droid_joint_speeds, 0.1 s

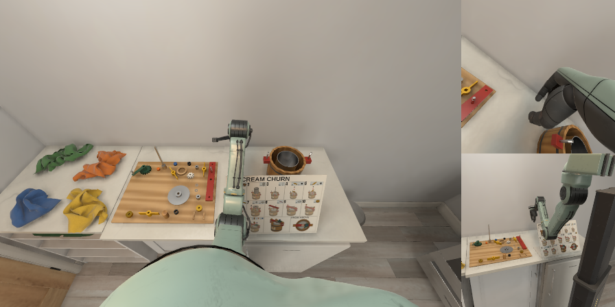R joints 31 29 99 0 -89 -7, 644 -324 222, -1 -8 -100, 90 -43 2, 17, tips 20 30 148, 21 79 150, 8 52 89, -13 49 80. Torso joints 804. Base. Head -25 49. Camera 101 -34 872, 60 -28 -75, -43 -90 0

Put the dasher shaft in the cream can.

[-0.43, 0.05, -0.03, -0.23, -0.04, 0.36, 0.88, 0.007, 0.041, -0.004, 0.008, -0.047, -0.012, 0.000, 0.000, 0.000, 0.000, 0.000, 0.000, 0.000, 0.000, 0.000, 0.00, 0.00, 0.00]
